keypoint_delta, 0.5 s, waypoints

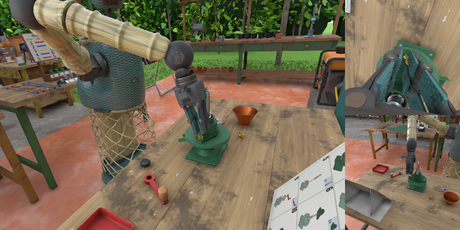R 69 305 566, 25 96 -10, -82 26 51, 13. Base. Camera 453, -3 41 91, 100 8 0

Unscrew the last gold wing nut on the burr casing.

R473506513527476460570479488 B500500500
